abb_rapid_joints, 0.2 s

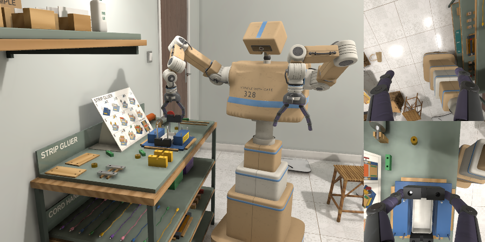R joints -32 138 21 110 -69 37 32, 293 -435 949, -26 -5 -96, -21 98 0, 77, tips 0 -48 146, 0 46 147. L joints 125 27 -106 101 -84 28 -108, 391 220 994, 0 0 -100, 0 -100 0, 126, tips 0 75 146, 0 -74 147. Torso joints 444. Base. Camera 1801 463 1354, -85 -48 -24, -49 87 -1
T_ROB_R: MoveAbsJ [-32.0,137.9,21.0,110.1,-68.7,36.8,32.4], vmax, fine, tool0;
T_ROB_R: g_MoveTo 77.4;
T_ROB_R: Set_thumb [0.0,-48.3,145.8];
T_ROB_R: Set_index [0.0,45.7,146.8];
T_ROB_L: MoveAbsJ [125.0,26.6,-106.2,101.1,-83.7,28.4,-108.1], vmax, fine, tool0;
T_ROB_L: g_MoveTo 126.1;
T_ROB_L: Set_thumb [0.0,74.6,146.0];
T_ROB_L: Set_index [0.0,-74.0,146.6];
Set_torso [444.4];
Set_base [0.0,0.0,0.0];

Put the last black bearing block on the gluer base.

T_ROB_R: MoveAbsJ [-36.7,136.7,21.1,110.5,-65.5,32.6,34.4], vmax, fine, tool0;
T_ROB_R: g_MoveTo 62.5;
T_ROB_R: Set_thumb [0.0,-21.8,142.1];
T_ROB_R: Set_index [0.0,10.8,139.8];
Set_base [-0.2,-0.1,0.0];
